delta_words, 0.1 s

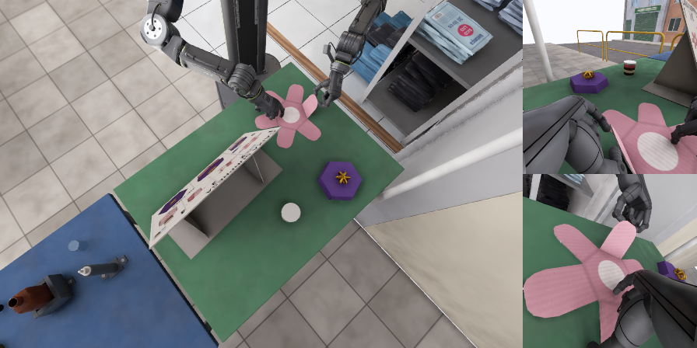R 47 841 491, -3 100 0, 97 3 -23, 48, tips 13 0 101, 12 85 101, 6 36 63, -8 34 55, -18 33 50. L 210 791 512, -63 75 -20, -30 0 95, 13, tips 14 -21 90, 15 -55 91, 5 -37 56, -8 -34 50, -18 -34 46. Base. Camera 1652, 2 96 29, 100 -2 0

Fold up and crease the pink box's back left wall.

R left 3 down 7 away 1 tipleft 1 close 15t499500500i503483502m500500500r500500500l500500499 L left 24 up 5 near 8 tipaway 0 close 3t500499500i500502500m500500501r500500500l500500500 B500500500
